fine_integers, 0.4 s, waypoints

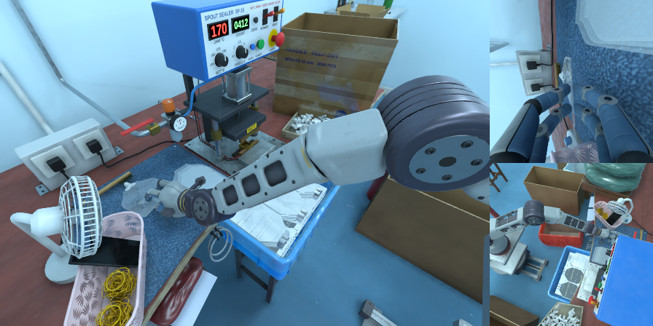R 1158 331 805, 88 13 -45, -45 -6 -89, 0, tips 18 -8 148, 18 7 149, -18 8 149, -18 -7 149. Camera 704 478 1310, 46 -56 -69, -78 -63 -1
115828,33134,80470,-16285,14150,-8699,0,1830,-759,14821,1842,738,14858,-1842,825,14912,-1842,-722,14888

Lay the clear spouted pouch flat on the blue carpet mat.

115672,33009,80070,-16319,14182,-8669,0,1842,826,14032,1842,-1552,13737,-1842,-1600,13694,-1842,1639,13703
